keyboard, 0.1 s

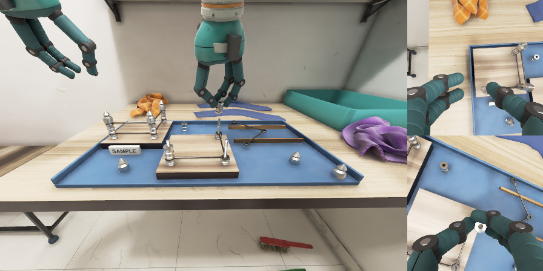R 30 74 315, 2 93 38, 90 -19 40, 2, tips 0 -8 145, 12 3 144, -12 20 147. L -263 7 324, 4 89 45, 99 0 -10, 29, tips 0 23 145, 12 -23 147, -12 -22 146. Base. Head -1 28. Camera 202, 0 46 89, 100 0 0

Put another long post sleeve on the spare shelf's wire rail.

R> d1 f3 w1 l2 x2
